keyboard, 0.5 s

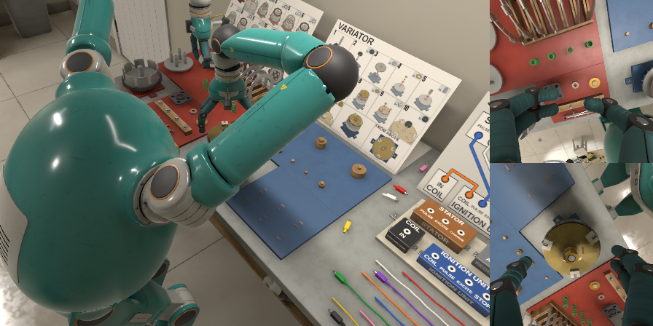R -21 649 785, 0 100 0, -100 0 -8, 116, tips 0 -67 146, 12 65 147, -12 66 147. L -103 615 1033, 0 100 0, 32 0 -95, 32, tips 0 25 130, 12 -24 131, -12 -24 131. Base. Camera 1644, 3 71 70, 100 -4 0

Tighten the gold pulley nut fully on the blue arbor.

R> d1 s1 q10 x24 thumb 0 13 0 index 0 -13 0 middle 0 -13 0
